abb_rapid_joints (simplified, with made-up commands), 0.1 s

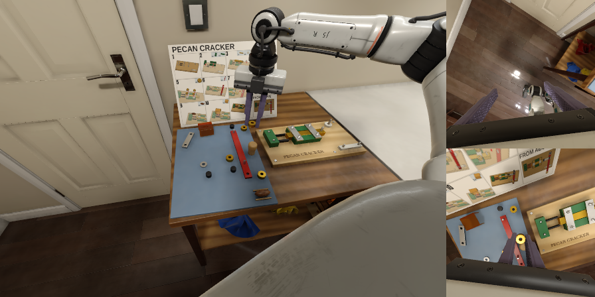R joints 113 58 -109 93 -78 90 -99, 480 -343 104, 0 1 -100, -73 -68 -1, 24. L joints 146 73 -123 117 113 -102 62, 347 350 190, 0 0 -100, 33 -94 0, 128. Torso joints 318. Base. Head -29 46. Camera 140 -40 439, 61 -34 -72, -49 -87 0
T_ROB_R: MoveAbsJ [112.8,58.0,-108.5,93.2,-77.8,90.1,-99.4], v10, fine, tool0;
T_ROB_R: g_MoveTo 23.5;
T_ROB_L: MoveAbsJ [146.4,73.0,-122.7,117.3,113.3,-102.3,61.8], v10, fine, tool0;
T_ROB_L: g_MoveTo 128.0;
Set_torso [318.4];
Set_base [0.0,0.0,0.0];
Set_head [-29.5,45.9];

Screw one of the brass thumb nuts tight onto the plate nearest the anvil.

T_ROB_R: MoveAbsJ [112.8,63.7,-107.9,92.4,-79.9,92.6,-116.9], v300, fine, tool0;
T_ROB_R: g_MoveTo 10.2;
